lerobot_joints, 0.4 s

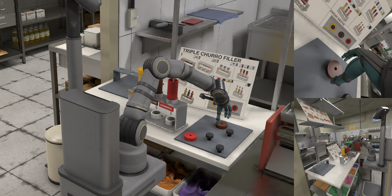R joints -11 35 -39 92 59 33 -54, 582 -137 50, 0 0 -100, 100 -8 0, 67, tips 13 0 104, 20 79 105, 5 79 105. Torso joints 502. Base. Camera -981 -808 890, 74 53 -41, 59 -81 3
{"j1.pos": -10.9, "j2.pos": 35.4, "j3.pos": -39.1, "j4.pos": 92.3, "j5.pos": 58.7, "j6.pos": 33.2, "j7.pos": -54.4, "grip.pos": 83, "thumb_x.pos": 12.5, "thumb_y.pos": -0.4, "thumb_z.pos": 104.1, "index_x.pos": 19.6, "index_y.pos": 79.0, "index_z.pos": 105.1, "middle_x.pos": 5.0, "middle_y.pos": 78.9, "middle_z.pos": 105.1, "t1.pos": 502.4, "forward.pos": 0.0, "left.pos": 0.0, "turn_left.pos": 0.0}

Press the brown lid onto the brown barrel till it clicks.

{"j1.pos": -8.3, "j2.pos": 37.3, "j3.pos": -35.1, "j4.pos": 93.9, "j5.pos": 62.9, "j6.pos": 29.6, "j7.pos": -59.4, "grip.pos": 83, "thumb_x.pos": 12.4, "thumb_y.pos": -0.5, "thumb_z.pos": 104.1, "index_x.pos": 19.6, "index_y.pos": 79.0, "index_z.pos": 105.1, "middle_x.pos": 5.0, "middle_y.pos": 78.8, "middle_z.pos": 105.1, "t1.pos": 502.4, "forward.pos": 0.0, "left.pos": -0.2, "turn_left.pos": 0.0}
